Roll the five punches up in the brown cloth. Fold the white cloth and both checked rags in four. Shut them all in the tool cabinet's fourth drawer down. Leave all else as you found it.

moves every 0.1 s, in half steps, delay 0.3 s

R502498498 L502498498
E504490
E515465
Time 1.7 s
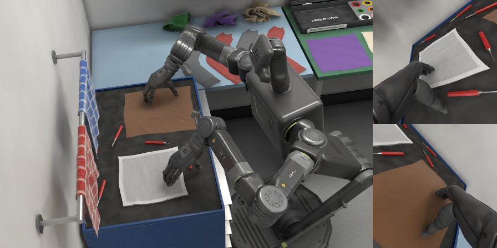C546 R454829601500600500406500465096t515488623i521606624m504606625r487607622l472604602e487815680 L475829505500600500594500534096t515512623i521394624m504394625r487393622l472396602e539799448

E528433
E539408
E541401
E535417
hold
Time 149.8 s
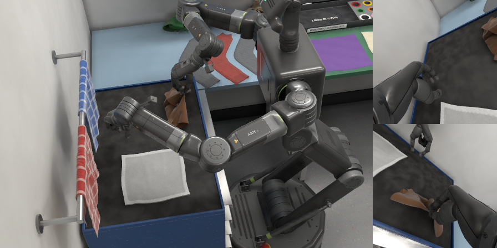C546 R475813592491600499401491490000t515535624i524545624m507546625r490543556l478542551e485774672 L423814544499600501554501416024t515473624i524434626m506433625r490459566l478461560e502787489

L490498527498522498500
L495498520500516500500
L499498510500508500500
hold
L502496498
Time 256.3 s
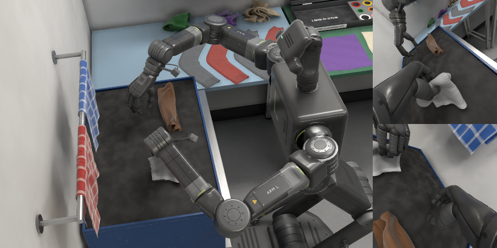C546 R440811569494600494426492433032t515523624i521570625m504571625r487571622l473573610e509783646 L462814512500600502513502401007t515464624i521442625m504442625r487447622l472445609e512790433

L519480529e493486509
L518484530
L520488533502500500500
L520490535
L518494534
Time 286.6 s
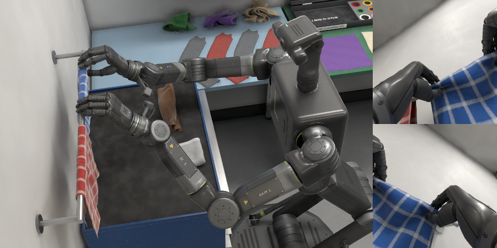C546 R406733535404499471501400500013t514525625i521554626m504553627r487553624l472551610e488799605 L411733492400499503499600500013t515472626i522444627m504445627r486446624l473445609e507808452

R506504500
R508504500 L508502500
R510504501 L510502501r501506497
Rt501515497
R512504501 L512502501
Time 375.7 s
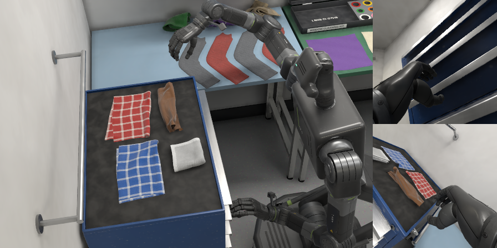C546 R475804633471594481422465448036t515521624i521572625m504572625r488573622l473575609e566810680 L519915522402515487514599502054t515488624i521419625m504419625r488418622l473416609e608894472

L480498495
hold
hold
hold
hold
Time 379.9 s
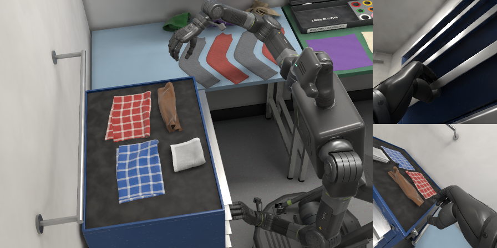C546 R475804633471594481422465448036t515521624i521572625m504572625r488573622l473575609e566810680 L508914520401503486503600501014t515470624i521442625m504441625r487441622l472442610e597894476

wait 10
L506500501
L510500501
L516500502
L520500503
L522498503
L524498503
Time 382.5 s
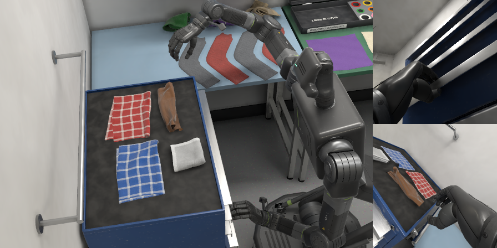C546 R475804633471594481422465448036t515521624i521572625m504572625r488573622l473575609e566810680 L514914521401502486502600500013t515470624i523442626m504441625r488442622l473442609e601894475

L516498502
L512498502
hold
hold
L506498501t504467485m500508496l499502499
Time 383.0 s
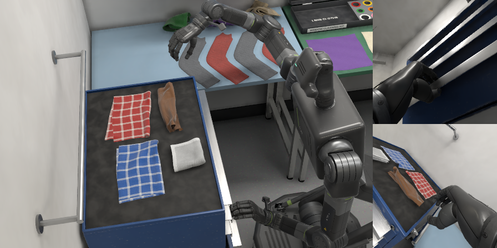C546 R475804633471594481422465448036t515521624i521572625m504572625r488573622l473575609e566810680 L517914521401502486502600500013t515470624i523442626m504441625r488442622l473442609e603894475

L512498502
L520498503
L530498504
L538498505
L544498506500502498500
L544498506
L544498506
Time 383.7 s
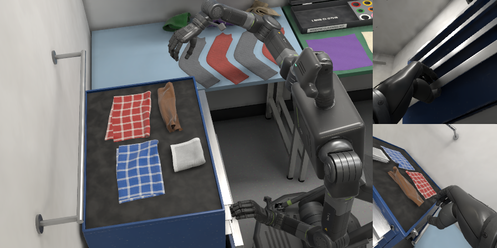C546 R475804633471594481422465448036t515521624i521572625m504572625r488573622l473575609e566810680 L519914521401502486502600500013t516470624i523442625m504442625r488442622l472442609e604894474

L542498506502500498500
L544498506
L542498506
L544498506
L542496506
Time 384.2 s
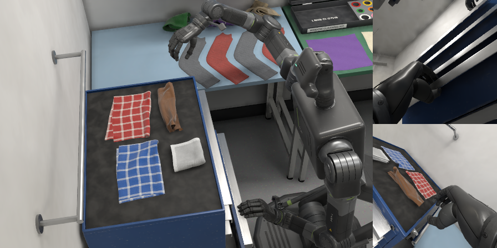C546 R475804633471594481422465448036t515521624i521572625m504572625r488573622l473575609e566810680 L528914522401501486501600499013t516470623i523442625m504442625r488442622l472442609e609894473

L544496506
L542496506502500498500
L542496506
L544496506
L544496504
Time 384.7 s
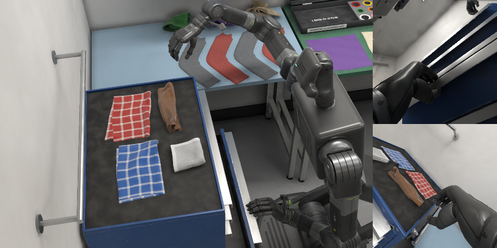C546 R475804633471594481422465448036t515521624i521572625m504572625r488573622l473575609e566810680 L536914524401501486501600499013t516470623i523442625m504442625r488442622l472442609e614893473

L544496504500502498500
L542496506
L542496506
L542496506502500498500
L544496506
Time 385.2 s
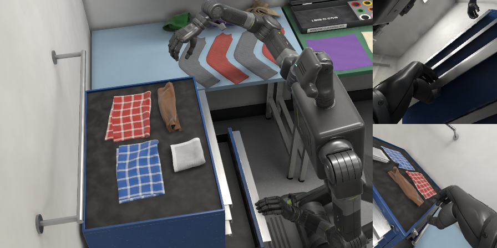C546 R475804633471594481422465448036t515521624i521572625m504572625r488573622l473575609e566810680 L546914525401501486501600499013t516470623i523442625m504442624r488442622l472443609e619893472

L542496506
L542496504502500498500
L538496503
L534496505
L526496504502500498500
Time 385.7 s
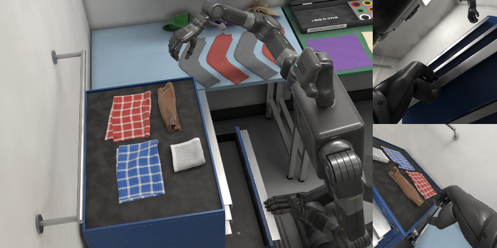C546 R475804633471594481422465448036t515521624i521572625m504572625r488573622l473575609e566810680 L555914526401500487500600498013t516470623i523443625m504442624r488442622l472443609e623892473

L520496503
L512496502
L508496501
hold
hold
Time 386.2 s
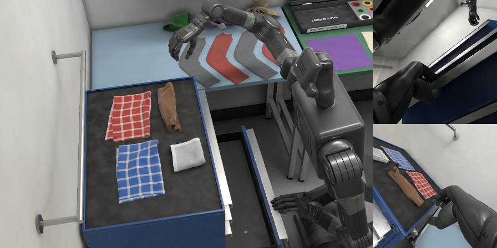C546 R475804633471594481422465448036t515521624i521572625m504572625r488573622l473575609e566810680 L561914527401499486500600498013t516470623i523443625m504442624r488442622l473443609e625891473

L506496501
L512496502
L516496502
L518496501
L518496501
L518496503
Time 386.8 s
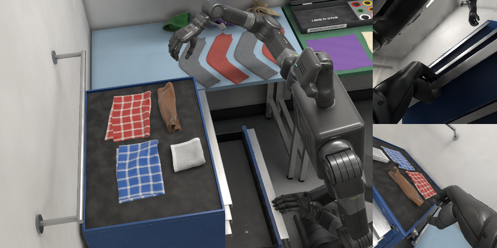C546 R475804633471594481422465448036t515521624i521572625m504572625r488573622l473575609e566810680 L563914527401499486500600498013t516470623i523443625m504442624r488442622l472443609e626891473

L518496503
L518496503
L518496503
L518496503
L518496503
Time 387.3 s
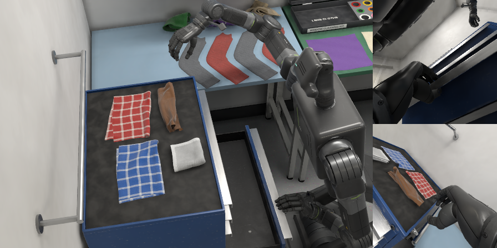C546 R475804633471594481422465448036t515521624i521572625m504572625r488573622l473575609e566810680 L566914527401499486499600498013t516470623i523443625m504442624r488442622l473443609e627891474

L518496503
L518496503
L518496503
L518496503
L518494503
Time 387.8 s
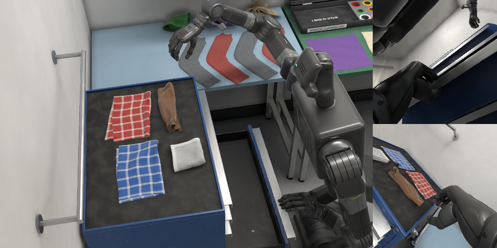C546 R475804633471594481422465448036t515521624i521572625m504572625r488573622l473575609e566810680 L569914528401499486499600498013t516470623i523443625m504442624r488442622l472443609e629890474

L518494503
L518496503
L518496503
L516496502
L516496502
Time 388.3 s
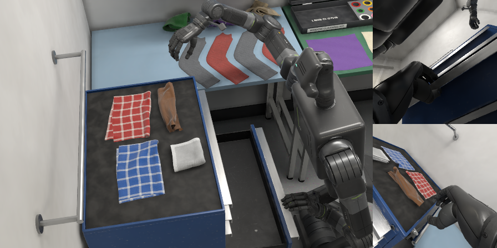C546 R475804633471594481422465448036t515521624i521572625m504572625r488573622l473575609e566810680 L572914528401499486500600498013t516470623i523443625m504442624r488443622l472443609e630890474

L516496502
L518496503
L518496503
L518496503
L518496503
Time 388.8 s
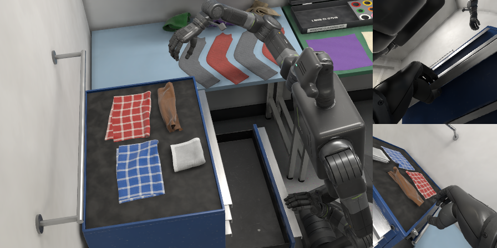C546 R476804633471594481422465448036t515521624i521572625m504572625r488573622l473575609e566810680 L575914529401499486499600498013t516470623i523443625m504442624r488443622l472443609e631890475

L518496503
L518496503
L518496503
L518496503
L518496503
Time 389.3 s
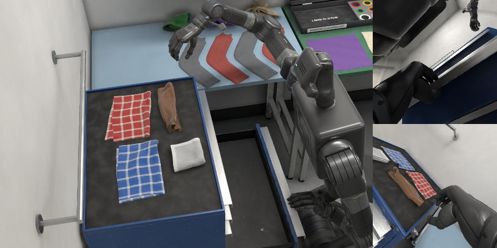C546 R476804633471594481422465448036t515521624i521572625m504572625r488573622l473575609e566810680 L578914529401499486499600498012t516470623i523443625m504442624r488443622l472443609e633889475

L518496503
L518496503
L518496503
L518496503
L518496503
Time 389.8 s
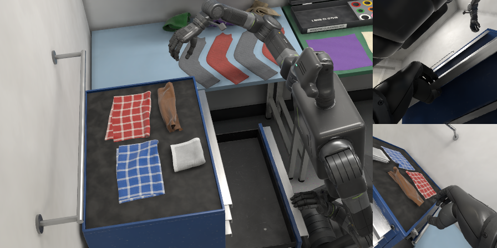C546 R476804633471594481422465448036t515521624i521572625m504572625r488573622l473575609e566810680 L581914530401499486499600498013t516470623i523443625m504442624r488443622l472443609e634889476

L514496502
hold
hold
hold
L506494501
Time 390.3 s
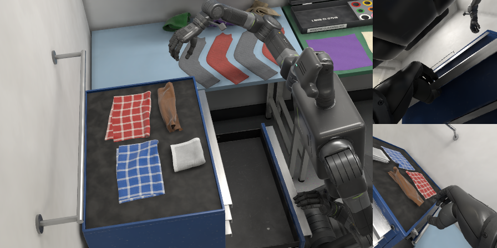C546 R476804633471594481422465448036t515521624i521572625m504572625r488573622l473575609e566810680 L584914530401499486499600498012t516470623i523443625m504442624r488443622l472443609e635889477

L510494501
L516496502
L518496503
L518496503
L516496502
L516496502e520492505
L518496503e523490507
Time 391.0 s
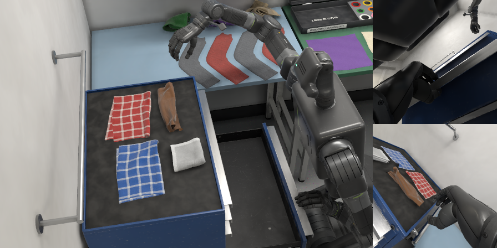C546 R476804633471594481422465448036t515521624i521572625m504572625r488573622l473575609e566810680 L586914530401499486499600498012t516470623i523443625m504442624r488443622l472443609e636888477

L518496503e523490507
L518496503e521492507
L516496502e521492507
L516496502e521490507
L514496502e518492505
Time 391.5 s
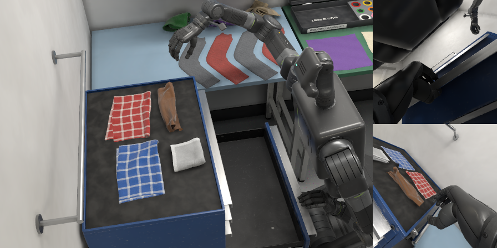C546 R476804633471594481422465448036t515521624i521572625m504572625r488573622l473575609e566810680 L589914531401499486499600498012t516470623i523443625m504442624r488443622l472443609e639887478

Le512494502
hold
hold
hold
L500498498500500500500
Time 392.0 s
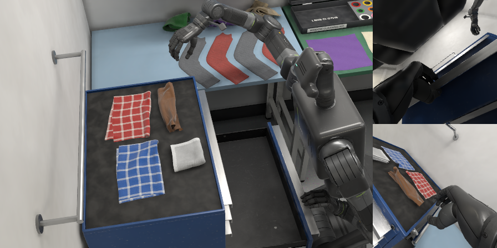C546 R476804633471594481422465448036t515521624i521572625m504572625r488573622l473575609e566810680 L591914531401499486499600498012t516470623i523443625m504442624r488443622l472443609e642886480

hold
hold
L500498500
L498500498500500500500
hold
hold
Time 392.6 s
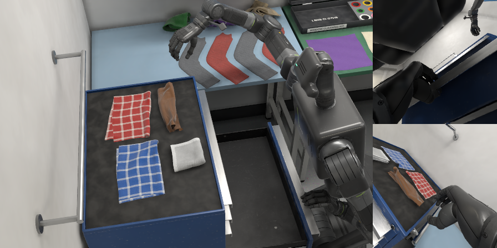C546 R476804633471594481422465448036t515521624i521572625m504572625r488573622l473575609e566810680 L592914531401498486498600497012t516470623i523443625m504442624r488443622l472443609e642886480

hold
L500498498t502470488i497517492
L500496498503500494500t501485496i498508497m500503499r500502499l500501500
L502494498505500493500t501500500i501500500m500499500r500499500l500499500
L504494499t500501500i501499500
Lt500500499i501498500m500498500r500498500l500498500
Lt500499499i500497500m500497500r500497500l500497500
